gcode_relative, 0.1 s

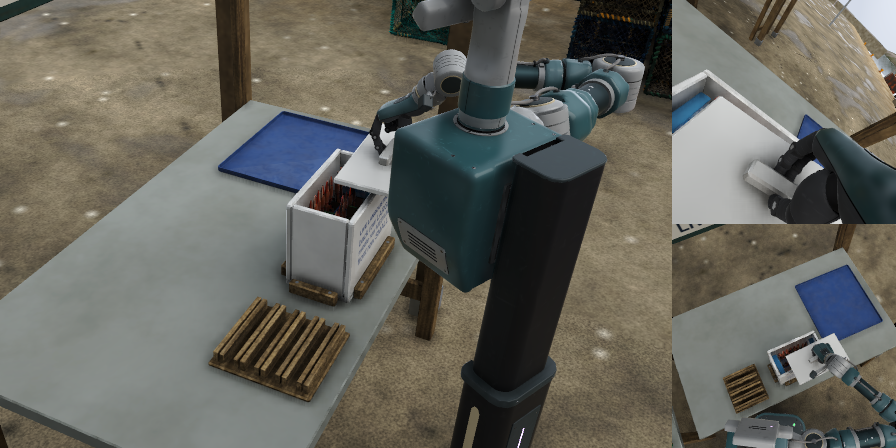R 438 -202 282, 0 0 -100, 88 48 0, 17, tips 15 32 124, 23 63 125, 6 64 125, -10 43 56, -22 42 51. Base. Camera -558 764 1063, 63 -52 -58, -61 -79 4

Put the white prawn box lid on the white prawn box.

G91 G1 X5.5 Y18.1 Z-1.7 A0.0 B0.2 C0.0 S2.1
